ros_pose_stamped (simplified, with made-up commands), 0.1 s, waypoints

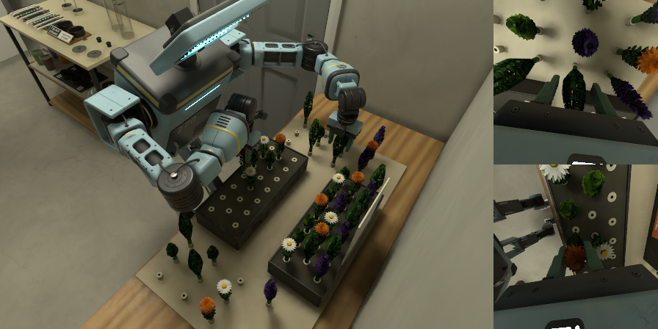R 339 -21 193, -1 -1 -100, 100 1 -1, 33. L 557 283 137, 0 1 -100, 100 0 0, 60. Base. Camera 827 -622 1014, -41 52 -75, 79 61 -1
right_pose: {position: {x: 0.3391, y: -0.0210, z: 0.1932}, orientation: {x: -0.705, y: -0.709, z: 0.005, w: 0.001}}
right_gripper: {position: 0.0327}
left_pose: {position: {x: 0.5573, y: 0.2827, z: 0.1370}, orientation: {x: -0.706, y: -0.708, z: -0.002, w: 0.002}}
left_gripper: {position: 0.0603}
base: {forward: 0.0000, left: 0.0000, turn_left: 0.000}

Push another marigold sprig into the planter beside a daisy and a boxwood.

right_pose: {position: {x: 0.3396, y: -0.0211, z: 0.1907}, orientation: {x: -0.703, y: -0.712, z: 0.002, w: 0.006}}
right_gripper: {position: 0.0310}
left_pose: {position: {x: 0.5573, y: 0.2822, z: 0.1372}, orientation: {x: -0.704, y: -0.710, z: 0.000, w: 0.003}}
base: {forward: -0.0005, left: 0.0004, turn_left: 0.000}
